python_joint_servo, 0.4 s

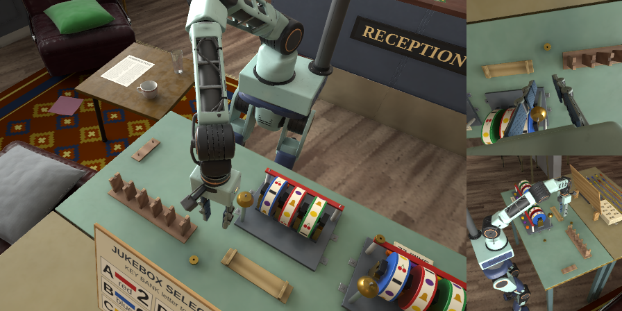R joints 21 53 49 82 -41 65 31, 596 88 150, -1 1 -100, 6 -100 -1, 42. Torso joints 424. Base. Camera 941 279 855, -59 -27 -76, -46 88 5
arm.servo_j([0.369, 0.923, 0.859, 1.432, -0.715, 1.128, 0.542])
arm.gripper.move(0.042)
torso.move(0.424)
base.move(0.000, 0.000, 0.000)

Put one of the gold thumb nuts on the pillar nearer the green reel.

arm.servo_j([0.288, 1.162, 0.805, 1.100, -0.790, 1.180, 0.302])
torso.move(0.425)
